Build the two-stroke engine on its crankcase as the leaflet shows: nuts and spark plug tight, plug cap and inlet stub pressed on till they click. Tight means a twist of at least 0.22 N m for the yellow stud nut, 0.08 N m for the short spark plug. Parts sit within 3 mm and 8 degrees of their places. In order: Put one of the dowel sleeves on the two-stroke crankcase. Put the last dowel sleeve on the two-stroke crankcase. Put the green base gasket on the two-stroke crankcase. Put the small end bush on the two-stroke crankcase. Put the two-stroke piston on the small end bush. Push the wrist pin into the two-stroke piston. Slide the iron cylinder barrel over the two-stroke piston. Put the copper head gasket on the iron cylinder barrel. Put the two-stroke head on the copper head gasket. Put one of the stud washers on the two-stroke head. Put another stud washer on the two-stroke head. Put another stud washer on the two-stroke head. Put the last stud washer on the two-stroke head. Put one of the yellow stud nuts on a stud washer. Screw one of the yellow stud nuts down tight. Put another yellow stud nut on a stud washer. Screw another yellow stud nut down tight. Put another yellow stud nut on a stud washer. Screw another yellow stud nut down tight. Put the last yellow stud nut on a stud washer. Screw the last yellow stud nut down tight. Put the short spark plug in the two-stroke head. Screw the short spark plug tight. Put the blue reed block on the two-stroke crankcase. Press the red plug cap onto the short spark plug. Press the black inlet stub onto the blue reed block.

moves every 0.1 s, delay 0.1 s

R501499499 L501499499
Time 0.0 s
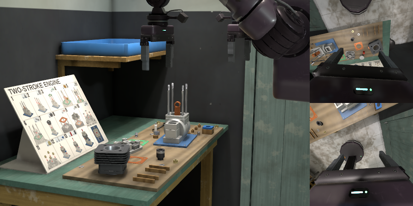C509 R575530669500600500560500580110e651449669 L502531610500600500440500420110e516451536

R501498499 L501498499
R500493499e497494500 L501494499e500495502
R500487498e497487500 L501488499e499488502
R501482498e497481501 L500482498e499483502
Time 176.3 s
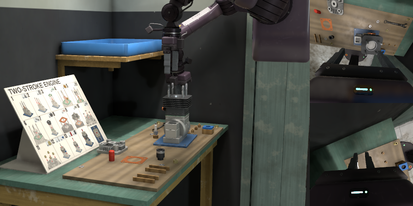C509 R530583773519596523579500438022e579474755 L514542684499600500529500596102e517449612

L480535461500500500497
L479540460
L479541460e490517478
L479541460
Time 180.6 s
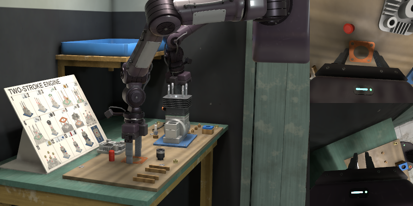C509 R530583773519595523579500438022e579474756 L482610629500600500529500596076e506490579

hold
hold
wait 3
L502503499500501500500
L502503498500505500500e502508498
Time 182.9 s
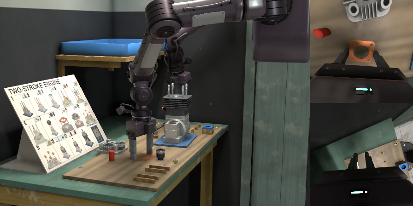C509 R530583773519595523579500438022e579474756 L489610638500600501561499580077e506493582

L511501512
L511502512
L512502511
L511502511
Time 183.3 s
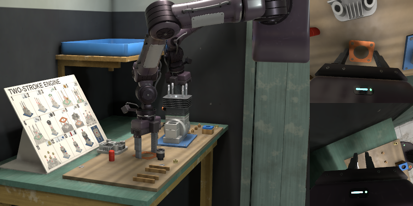C509 R530583773519595523579500438022e579474756 L492610643500600501561499580077e506494586

L511502511
L511502511
L511501511
L511501511
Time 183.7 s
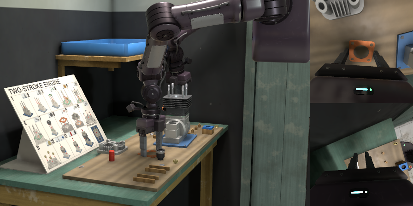C509 R530583773519595523579500438022e579474756 L496610648500600501561499580077e506495589

L510502511
L509502509
L507502506
L504502503500500500500
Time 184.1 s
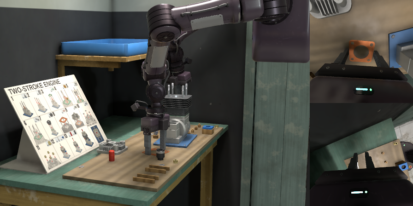C509 R530583773518596523579500438022e579474756 L500610653500600501561499580077e507496593

L502503500500501500500
L502503499500506500500
L501503498500512500500
L502503498500514500500
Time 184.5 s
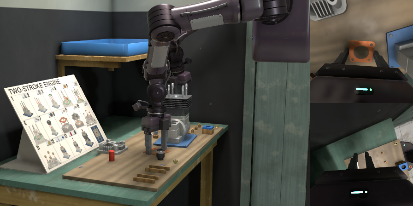C509 R530583773519595523579500438022e579474755 L501610654500600500566500576077e507496595

L501503498500514500500
L501503498500514500500
L501503498500514500500
L502503498500514500500
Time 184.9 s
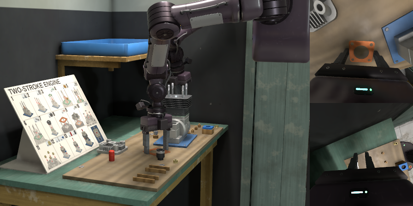C509 R530583773519595523579500438022e579474755 L501610654500600500580500560077e507494596

L501503498500514500500
L501503498500514500500e501504500
L501503497500514500500
L501503497500514500500
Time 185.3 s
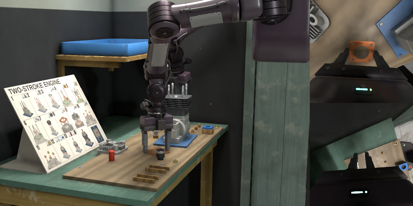C509 R530583773519596523579500438022e579474755 L501610654500600500591500542077e507494597

L501503498500514500500
L501503498500515500500e501504501
L501503498500514500500
L501503497500514500497e501505500
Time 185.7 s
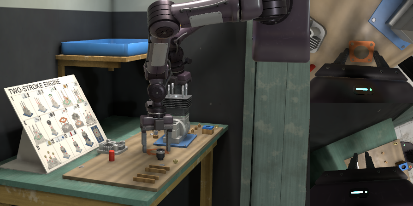C509 R530583773519596523579500438022e579474755 L501610654500600500598500521077e507493597

L501503497500514500490
L501503497500514500490
L501503498500514500500e501503501
L501504498500514500510
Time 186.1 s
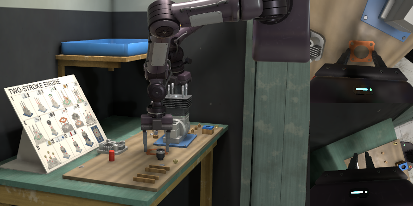C509 R531583773518596523579500438022e579474755 L501610654500600500600500500067e507493597

L501504497500515500500e501505500
L497504499500515500500e501503502
L498504501500514499500
L500504501500514499500e501503503
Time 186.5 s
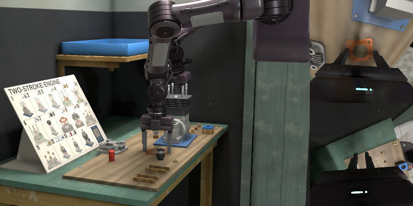C509 R530583772518595523579500438022e578474755 L501610653499600500598501479077e507493596

L502503501500514499500e501506500
L507502498500509498500
L512502497500504496500
L516502494
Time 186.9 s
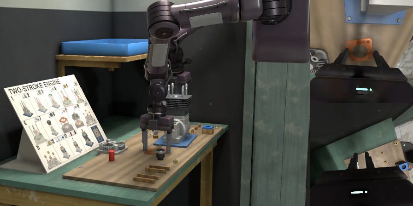C509 R530583773519595523579500438022e579474755 L502610654499600500594501465077e507494596

L518502492
L518502492499500498500
L518502492
L518502492
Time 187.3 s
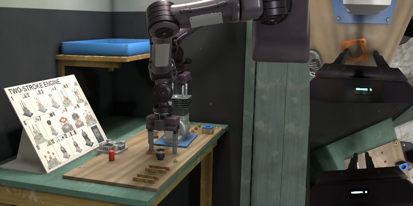C509 R530583773519596523579500438022e579474756 L508610652501600500593499464077e506494594

L517502492
L517502492
L517502492
L517502492
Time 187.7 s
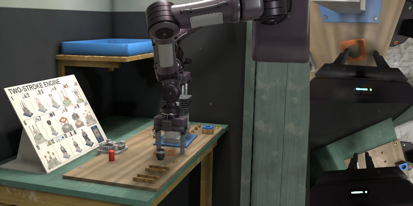C509 R530583773519595523579500438022e579474756 L514610649501600500593499464077e506494592

L517502492
L517502492
L517502492
L517502492
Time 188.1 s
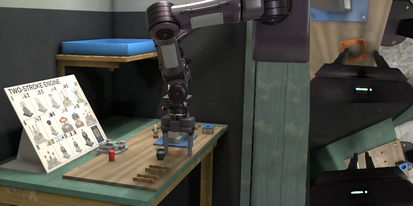C509 R530583773519595523579500438022e579474756 L521610647501600500593499464077e506494590

L516502491
L516502491
L516502492
L514502493
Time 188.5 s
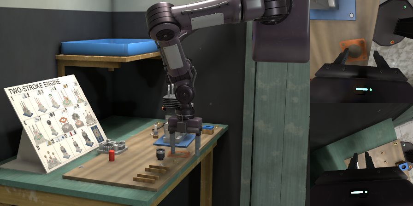C509 R530583773519595523579500438022e579474756 L526610645501600500593499464077e506495588

L512502494
L508502496
hold
hold
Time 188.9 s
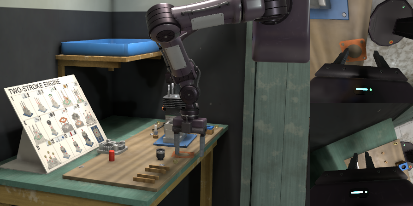C509 R530583773519595523579500438022e579474756 L530610643500600500593500464078e506496588

hold
hold
L503502498500500498507
hold
hold
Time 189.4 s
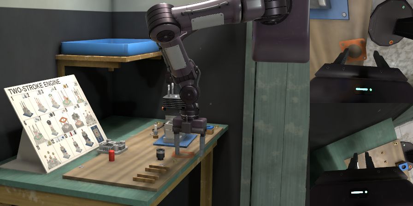C509 R530583773519595523579500438022e579474756 L530610643501600500593500464077e506496588

L503502498499500498500
hold
hold
hold
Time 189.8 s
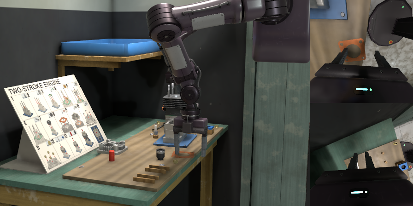C509 R531583773518596523579500438022e579474756 L531610643501600500593499464084e506496588

hold
hold
hold
hold
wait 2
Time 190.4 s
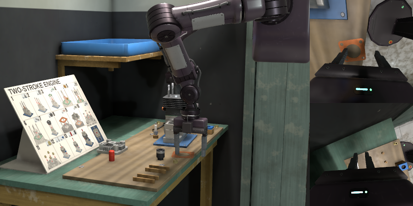C509 R530583773519595523579500438022e579474755 L531610643501600500593499464084e506496588

hold
hold
hold
hold
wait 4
